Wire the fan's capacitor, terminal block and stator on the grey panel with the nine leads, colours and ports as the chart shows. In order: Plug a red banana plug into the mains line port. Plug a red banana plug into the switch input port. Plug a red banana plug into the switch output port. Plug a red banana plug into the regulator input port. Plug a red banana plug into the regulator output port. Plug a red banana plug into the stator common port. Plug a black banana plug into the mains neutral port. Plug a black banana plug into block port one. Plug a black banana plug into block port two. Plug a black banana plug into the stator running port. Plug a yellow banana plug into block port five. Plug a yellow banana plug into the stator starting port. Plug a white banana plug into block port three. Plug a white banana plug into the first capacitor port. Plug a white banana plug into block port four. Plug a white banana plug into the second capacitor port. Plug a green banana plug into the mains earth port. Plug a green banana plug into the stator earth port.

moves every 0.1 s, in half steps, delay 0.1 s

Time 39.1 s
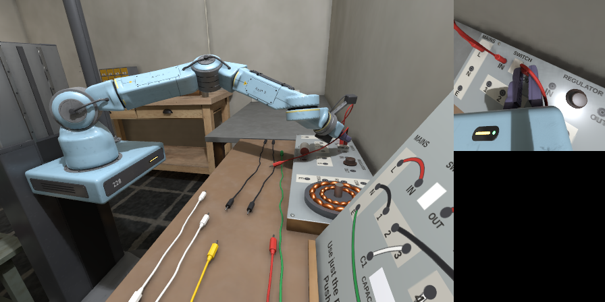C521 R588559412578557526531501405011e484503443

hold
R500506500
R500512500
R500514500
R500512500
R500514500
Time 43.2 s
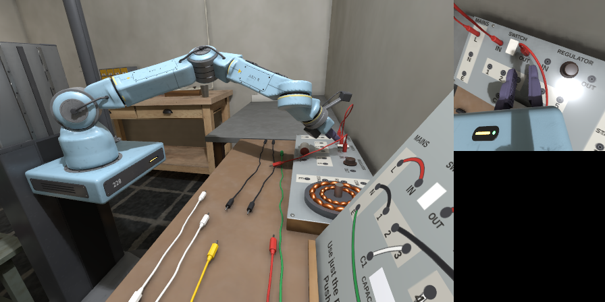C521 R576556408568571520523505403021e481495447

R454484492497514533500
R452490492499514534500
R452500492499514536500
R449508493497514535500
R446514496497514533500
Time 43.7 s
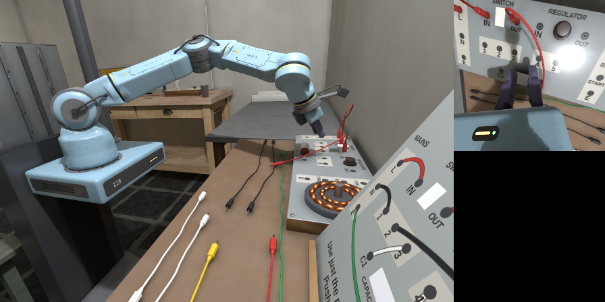C521 R563552405544589511508508401021e479488449

R445518498497514533500e501506509
R446520496499514534500e502510507
R448522496499514534500e502508501
R448524496497514533500
R449524497497514533500
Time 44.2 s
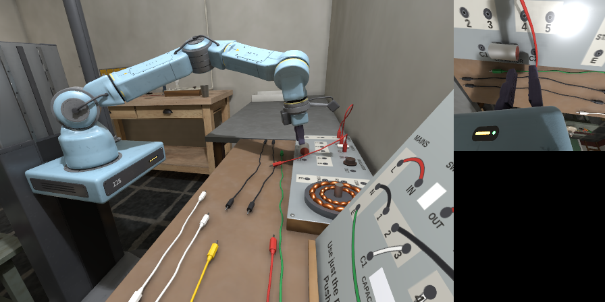C521 R548557404515599505492506400021e478489451

R453524499498512532500
R460522499500510528500
R468518498500508522500
R481512499499506513500
R489506500500504506500
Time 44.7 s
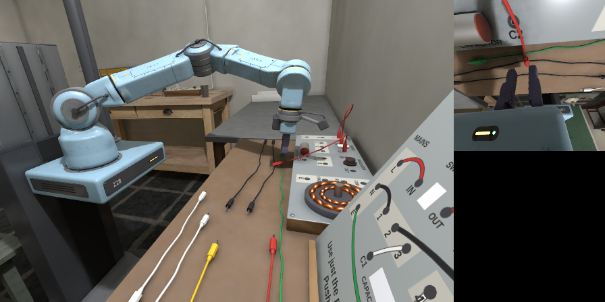C521 R537563403489599503481501402021e480491449

hold
R498502499
hold
hold
hold
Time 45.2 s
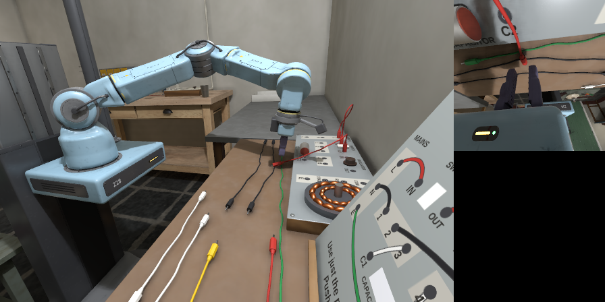C521 R535564403486599503479500402021e480492449

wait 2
R493510506500506504500
R487522510502512507500
R490530509502510505500
R493532506501508503500
R496534505
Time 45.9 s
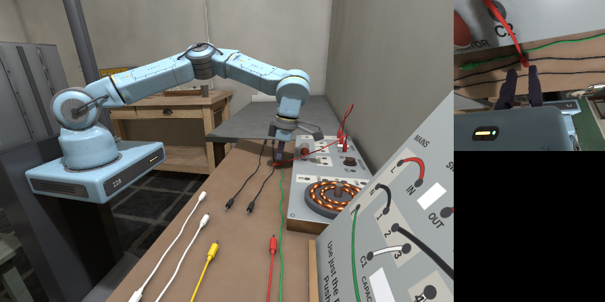C521 R533569405483598505473500404021e480494450

R500530506
R501518503
hold
hold
R500500500500500500479
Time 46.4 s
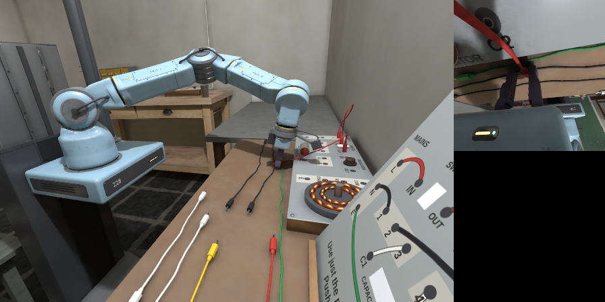C521 R533574406482598505472500404021e481497450

hold
hold
hold
hold
hold
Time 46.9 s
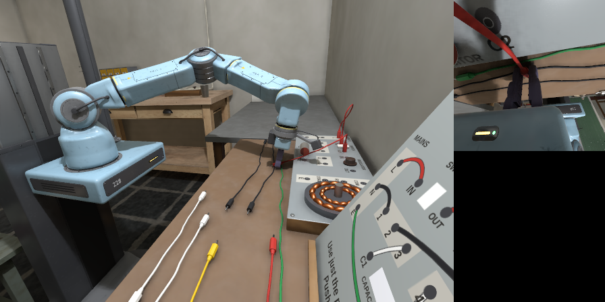C521 R533574406482598505472500404011e481497450

hold
hold
R503474499499500497500
R509450499498500493500
R522446498497498481500e488474515
R536460495495496470500
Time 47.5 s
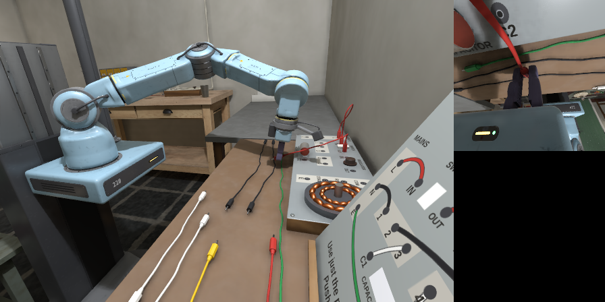C521 R535567406487599504472500404011e480493451

R543468494492494465500
R545470494491494462500
R545474494491496462500
R545474494491496462500
R546474492491494462500
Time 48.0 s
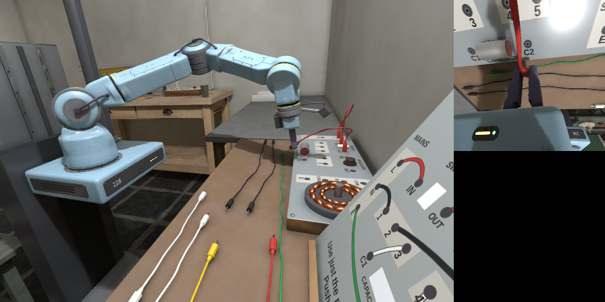C521 R547558404520598498477503403011e476490456

R545476494491494462500
R545480494491496462500e494510519
R545482494491496462500e498516516
R549486496493494463500e500518511
R550486494493494463500
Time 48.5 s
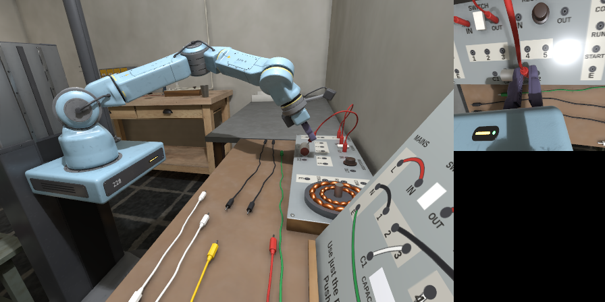C521 R559553403554584493483503402011e475491461

R550490494491496462500
R550494494491496462500
R554496494493494463500
R557504492492494465500
R561526494495496474500e519570486
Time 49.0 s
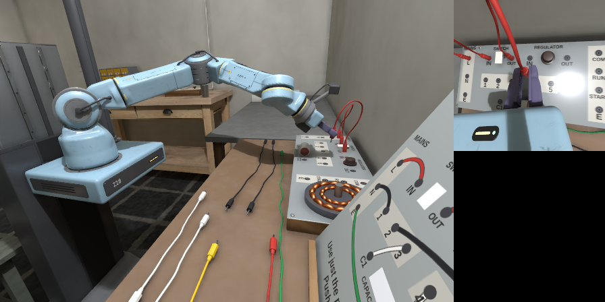C521 R574550401579560491488501401011e477499461

R558544495497498486500
R538544496
R513528499
R504516501
R502510501
